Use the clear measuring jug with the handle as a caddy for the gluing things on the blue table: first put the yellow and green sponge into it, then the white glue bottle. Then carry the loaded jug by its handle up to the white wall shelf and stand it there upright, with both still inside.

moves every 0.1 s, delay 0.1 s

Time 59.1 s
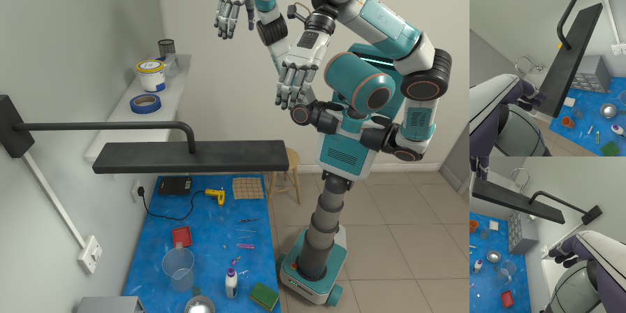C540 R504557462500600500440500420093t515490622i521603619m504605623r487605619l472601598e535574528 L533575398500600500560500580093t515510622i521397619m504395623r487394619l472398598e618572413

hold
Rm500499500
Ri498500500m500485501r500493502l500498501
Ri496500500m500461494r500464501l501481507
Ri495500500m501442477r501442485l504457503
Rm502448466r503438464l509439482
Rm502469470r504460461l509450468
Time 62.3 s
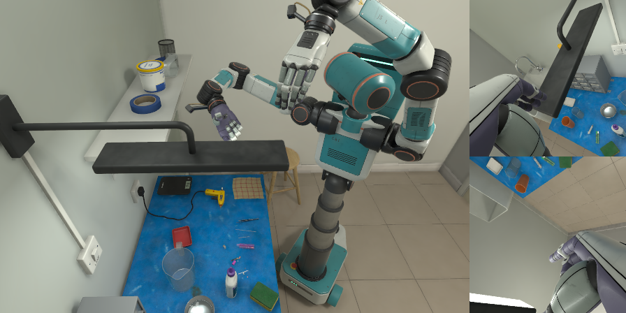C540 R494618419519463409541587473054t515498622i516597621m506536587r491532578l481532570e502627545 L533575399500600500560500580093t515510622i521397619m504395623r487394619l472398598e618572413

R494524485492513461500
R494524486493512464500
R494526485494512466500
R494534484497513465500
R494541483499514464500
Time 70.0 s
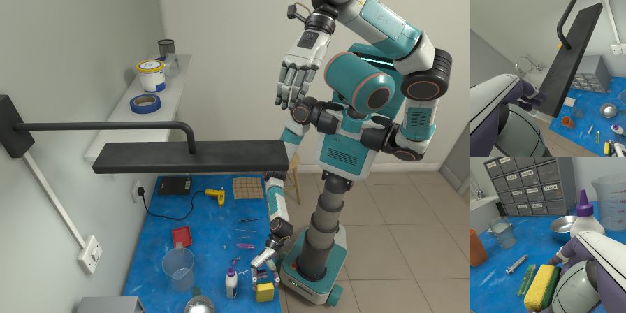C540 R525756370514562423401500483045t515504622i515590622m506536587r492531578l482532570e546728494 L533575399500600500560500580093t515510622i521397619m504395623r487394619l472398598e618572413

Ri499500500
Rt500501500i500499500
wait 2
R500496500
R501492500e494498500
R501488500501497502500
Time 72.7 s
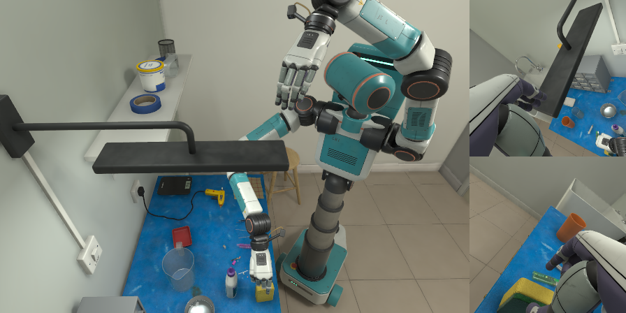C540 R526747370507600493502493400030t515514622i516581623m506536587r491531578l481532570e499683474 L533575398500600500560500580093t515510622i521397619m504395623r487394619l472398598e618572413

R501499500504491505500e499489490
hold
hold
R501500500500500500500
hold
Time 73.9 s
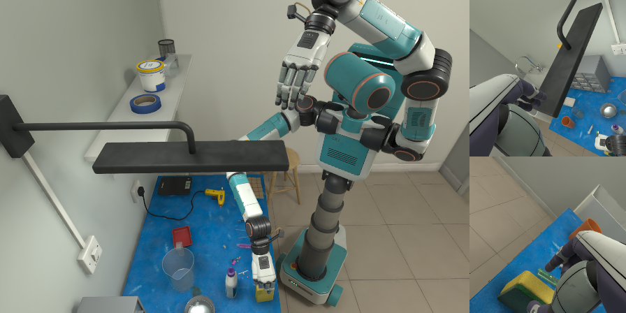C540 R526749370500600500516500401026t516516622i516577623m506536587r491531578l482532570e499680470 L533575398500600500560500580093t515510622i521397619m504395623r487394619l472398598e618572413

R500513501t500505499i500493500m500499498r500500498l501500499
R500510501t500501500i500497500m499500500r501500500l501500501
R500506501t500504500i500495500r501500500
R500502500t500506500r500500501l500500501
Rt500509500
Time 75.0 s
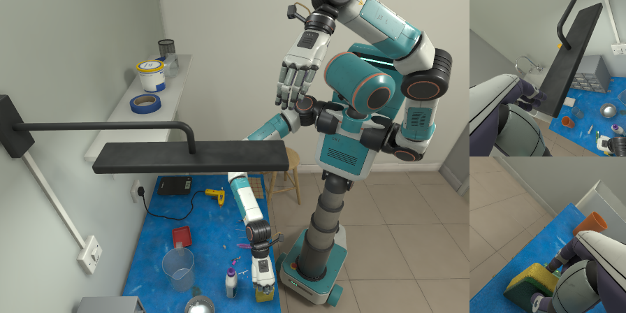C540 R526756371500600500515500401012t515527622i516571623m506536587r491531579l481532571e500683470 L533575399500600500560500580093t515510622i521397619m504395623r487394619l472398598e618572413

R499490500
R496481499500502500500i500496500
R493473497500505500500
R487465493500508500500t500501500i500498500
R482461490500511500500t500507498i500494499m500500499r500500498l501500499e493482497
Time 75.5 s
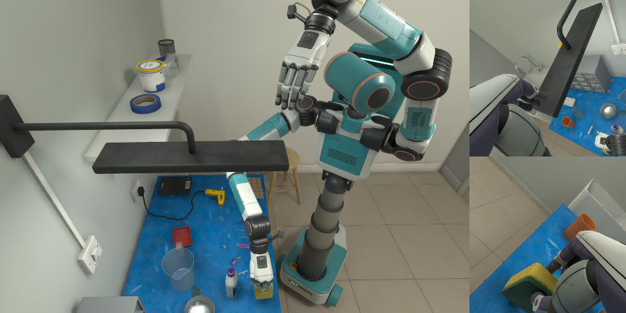C540 R524746370500600500509500400011t515527622i515569623m506536587r491531579l481532571e499680471 L533575399500600500560500580093t515510622i521397619m504395623r487394619l472398598e618572413

R476459487499515500500t501512497i501489498m501498496r500499496l502499497e494480495
R472459486499517500500t501513496i501489498l502499496
R471458485500518501500t501511497i502490498m500498496r500499496l502499496
R471459485500518501500t500510497i501491498m500498496r500499496l502500496
R471461486499518501500m500498496r500499496l502500496
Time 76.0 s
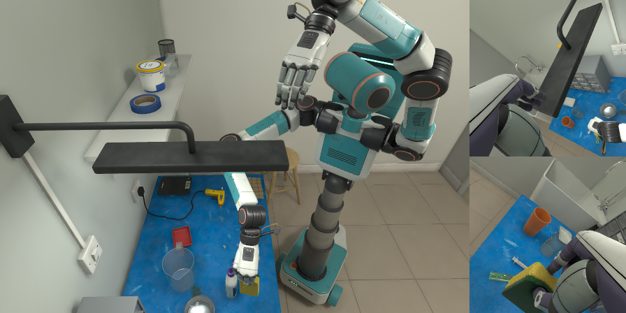C540 R511726363500600499483499401001t516533621i516564622m507534583r491530575l483531567e496671468 L533575399500600500560500580093t515510622i521397619m504395623r487394619l472398598e618572413

R470464490499518500500m500499496r500499496l501499496
R467472497500519500500t501507498i501493499m500499496r500499496l501499496
R463481504500519501500t501506498i501494499m500499496r500499496l500500497e497487500
R460491513500520501500t501505498i501495499m500499496r500499496l500500498
R457498520499521501500t500504499i500496499m500499496r500499496l500501499
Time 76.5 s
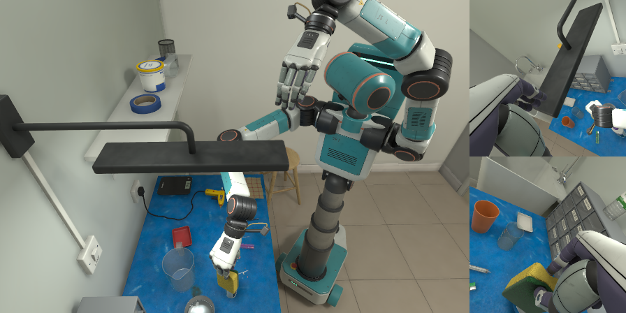C540 R491709360498600499446498416000t515534621i516564622m507532577r491529570l483530560e496663464 L533575398500600500560500580093t515510622i521397619m504395623r487394619l472398598e618572413

R456504524499522501500t500502500i500498500m500500498r500500497l500501500
R455505525500522501500t500502500i500499500m500501501r500501499l500501502
R455505525500521500500t500502500m500501503r500501501l500501504e495498511
R455505525499521500500m500502505r500501503l500500505
R456505525499521501500m500501505r500501503l500500506
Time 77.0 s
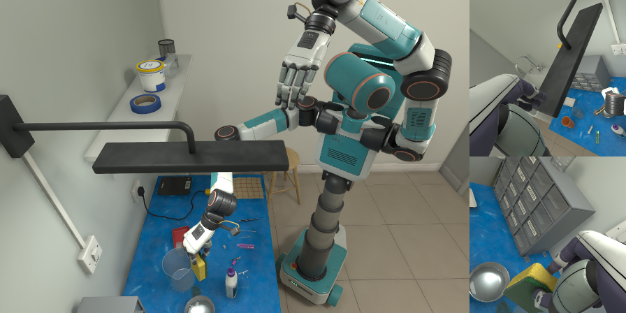C540 R466711374498600499417497445003t515532622i515566623m507533576r492529569l483531561e493663471 L533575398500600500560500580093t515510622i521397619m504395623r487394619l472398598e618572413

R457505525500521501500i500498500m500501505r500501503
R462505522500519501500t500503500m500501504r500501503l500501504
R468504518500516501500m500501503l500501504
R478502512500511500500t500503499m500501503r500500502
R487501507500506500500e500496498
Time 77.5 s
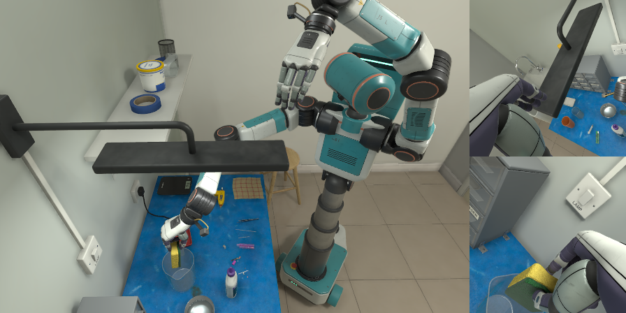C540 R445713385496600499403496477005t515531623i515566623m507535582r492531575l482531567e492664473 L533575399500600500560500580093t515510622i521397619m504395623r487394619l472398598e618572413

R494500504500503501500
Rm500501501l500500502
Ri500498500r500500501
hold
R501501500m500500501
R501506500
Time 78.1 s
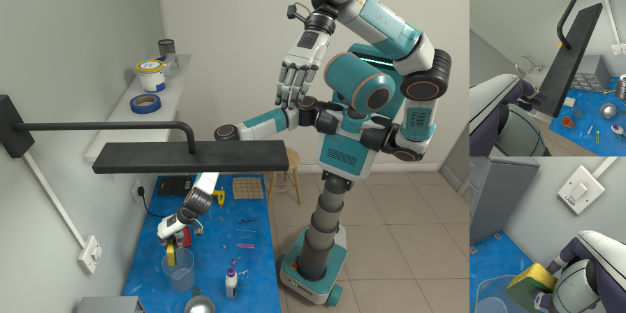C540 R442714387496600499402496481006t515531622i515567623m507536585r492530576l482531569e492663472 L533575399500600500560500580093t515510622i521397619m504395623r487394619l472398598e618572413

R501512499
R501523499
R501532499
R501536499
R501536499
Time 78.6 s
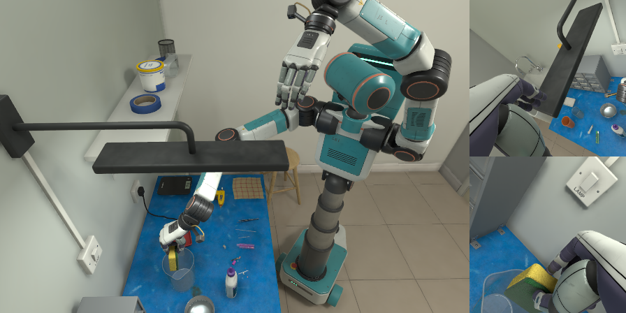C540 R443724386496600499402496480006t515531622i515567623m507536586r492530577l482531569e494667471 L533575398500600500560500580093t515510622i521397619m504395623r487394619l472398598e618572413

R500534500500500501500
R499531500
R499530501
R500529500e508509491
R499525500
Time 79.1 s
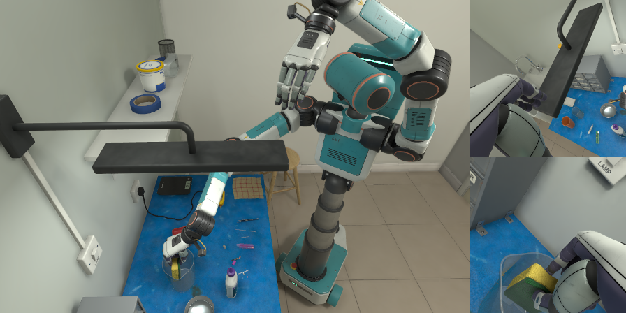C540 R442742386495600499402495480006t515531622i515567623m507536586r492530577l482531569e498676467 L533575398500600500560500580093t515510622i521397619m504395623r487394619l472398598e618572413

R500520500
R500516501
R500511500
R500507500
R501504500t500503500l501501501
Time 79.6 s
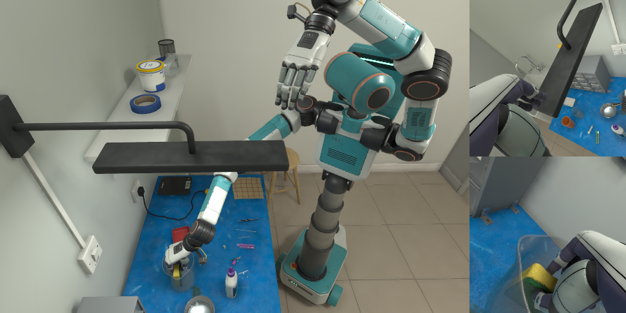C540 R442753386495600499402495480006t515531622i515567623m507536586r492530577l482531569e502680463 L533575398500600500560500580093t515510622i521397619m504395623r487394619l472398598e618572413

R501502500t500499500i500501500r500501500
Rt500493500i500506500m500501501l500501501
Rt500490499i500508500r499501501
Rt500490499i500507500
Rl500500501
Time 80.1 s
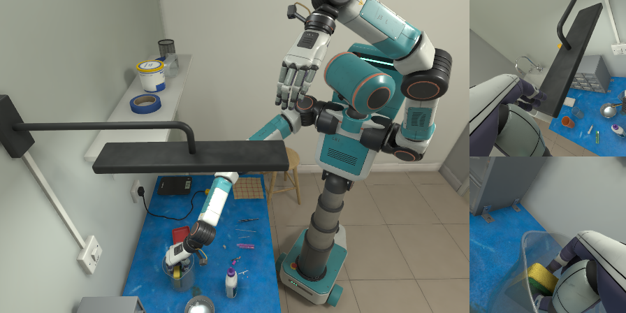C540 R442755386495600499402495480014t515525622i515572623m507536586r492531578l482532570e502680462 L533575399500600500560500580093t515510622i521397619m504395623r487394619l472398598e618572413

Rt500497500
hold
hold
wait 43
R500496500
R500492500
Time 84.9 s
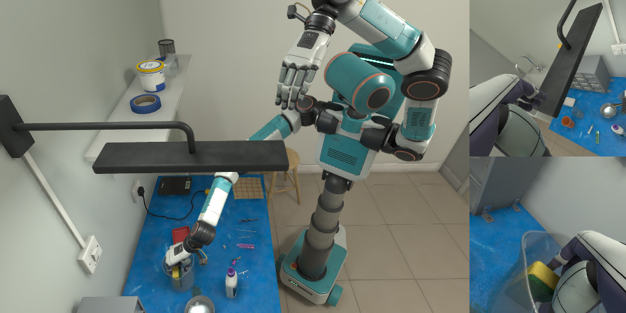C540 R442755386495600499402495480023t514519622i515576623m507537586r491532579l481532571e502680462 L533575398500600500560500580093t515510622i521397619m504395623r487394619l472398598e618572413

R500485500
R500477500
R500467501
R500460500
R500458500
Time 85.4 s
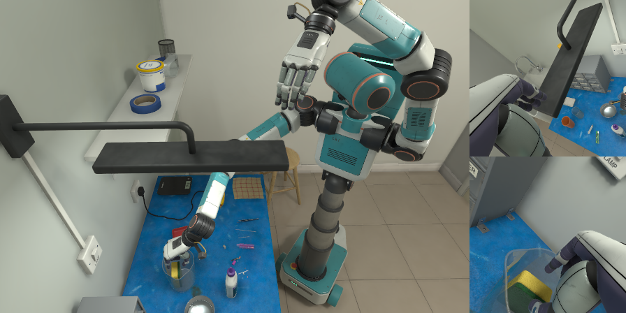C540 R442742386495600499402495480023t514519622i515576623m507537586r491532579l481532571e499676466 L533575398500600500560500580093t515510622i521397619m504395623r487394619l472398598e618572413

R500460500e490480508
R501470500
R500480501
R500490500
R500496500
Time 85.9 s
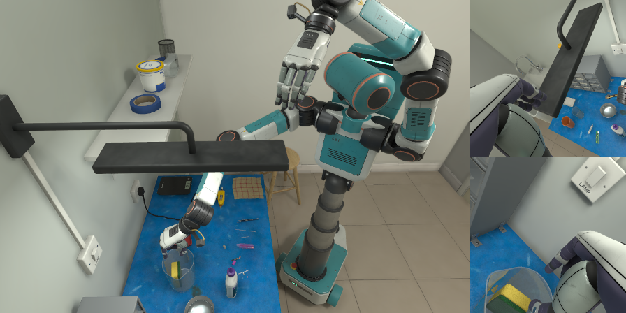C540 R442726386495600499402495480023t514519622i515576623m507537586r491532579l481532571e494668470 L533575399500600500560500580093t515510622i521397619m504395623r487394619l472398598e618572413

hold
hold
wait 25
Rt500496501i501506500m499503507
Rt500487502i504515499m498514523
Rt500477501i505523497m498542535
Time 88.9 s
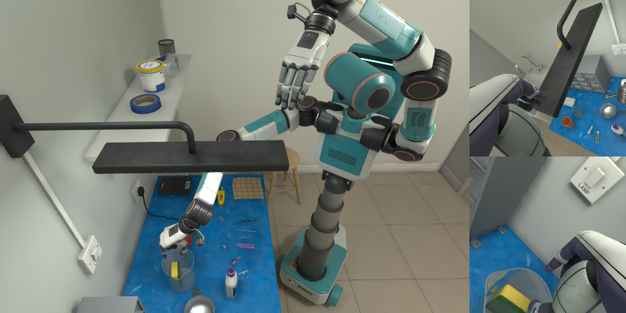C540 R442726386495600499402495480027t514517623i515579623m506538590r491532579l481532571e494668470 L533575399500600500560500580093t515510622i521397619m504395623r487394619l472398598e618572413

Rt501476499i505521496m500554530
Rt501483498i506514497m502553514
Rm502533502
Rm501516498
Rm500506499
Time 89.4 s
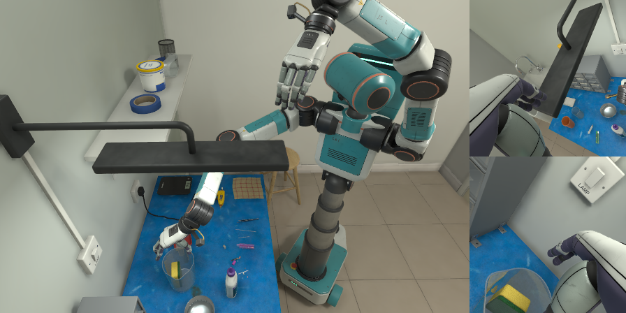C540 R442726386495600499402495480093t515491622i524603619m506602623r491532579l481532571e494668470 L533575399500600500560500580093t515510622i521397619m504395623r487394619l472398598e618572413

R502499500500499500500t500502500i500498501m500498500
R506499499500497500500t500506500i500495502m500493500
R513499498500495500500t500509500i500492502m500490500
R522499497501491499500t500511500i500490503m500489500
R532499495501487499500t500511500i500490502m500489500
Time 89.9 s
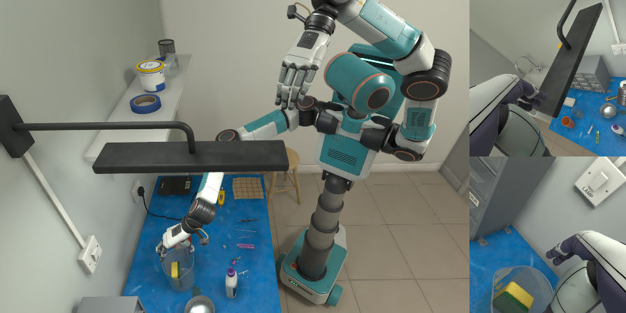C540 R446725385495600499403495474085t515497622i524597621m506597623r491532579l481532571e494668472 L533575398500600500560500580093t515510622i521397619m504395623r487394619l472398598e618572413

R541499494501484499500t500511500i500492502m500488500
R547499493501481499500t500510500i500492501m500488500e496499513
R549498492500480498500t500509500i500491500m500489500e497499510
R549498492500480498500t499507500i500490500m500495500e498499507
R549498492501480498500t499506500i500497500m500497500
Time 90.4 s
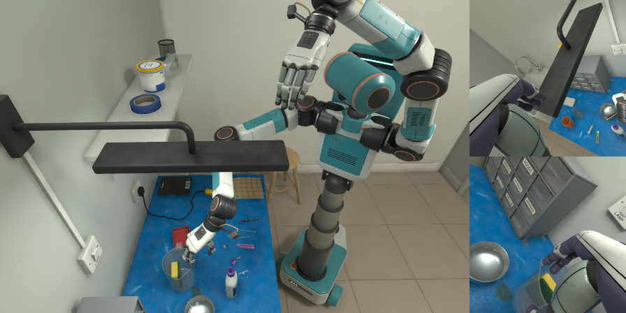C540 R467725382497600499415497447057t516511622i524585623m506581623r491532579l481532571e492668478 L533575399500600500560500580093t515510622i521397619m504395623r487394619l472398598e618572413

R547498493501481498500t500505500i500497500
R541498493501483499500t500496500m500497500r500499499l501500500
R532499495501487499500i500501500m500499500
R522499497500491499500t500499500i500499500
R513500498500494499500t500504500i500498500
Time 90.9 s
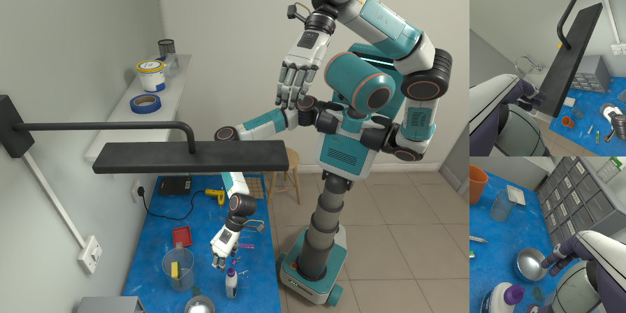C540 R492724378499600500438500422051t515513622i524580623m506577623r491531578l482532570e492669479 L533575398500600500560500580093t515510622i521397619m504395623r487394619l472398598e618572413

R505500499
Ri500499500m500498500
Rt500499500m500501500
Rt500499500i500499500m500500499
R500501501t500501500i500498500m500499500
R500505501t500501500m500499500
R501511500t500507499i500496500m500496500r500500498l501500499
